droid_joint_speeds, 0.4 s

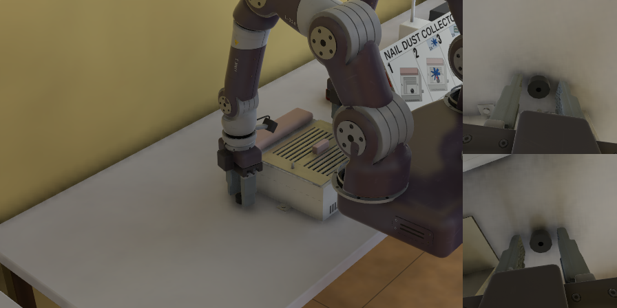R joints 4 23 40 101 1 16 -89, 392 -213 21, 0 1 -100, 99 -11 0, 44. L joints -5 25 37 103 -1 15 81, 393 161 22, 1 0 -100, 97 -26 1, 44. Torso joints 685. Base. Camera -544 1143 924, 60 -62 -51, -73 -68 -4

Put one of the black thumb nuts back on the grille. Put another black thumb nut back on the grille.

[0.00, 0.04, 0.01, -0.03, 0.00, -0.02, 0.00, 0.96, 0.00, 0.04, 0.01, -0.03, -0.01, -0.01, 0.00, 0.95, 0.000, 0.000, 0.000, 0.000]
